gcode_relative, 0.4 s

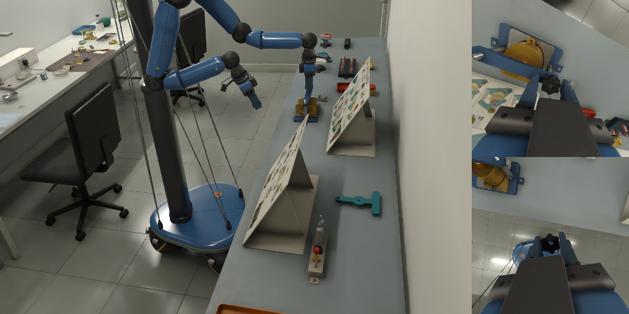R 343 -221 1018, 42 -1 -91, 8 -100 5, 35. L 604 28 964, 0 0 -100, 6 100 0, 45. Base. Camera 292 -1876 1823, -3 84 -54, 100 -2 -9

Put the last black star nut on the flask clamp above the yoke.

T1 G91 G1 X0.0 Y0.0 Z0.0 A0.0 B0.0 C0.0 S24.0
T2 G91 G1 X-0.6 Y0.4 Z0.2 A0.0 B0.0 C33.6 S44.9
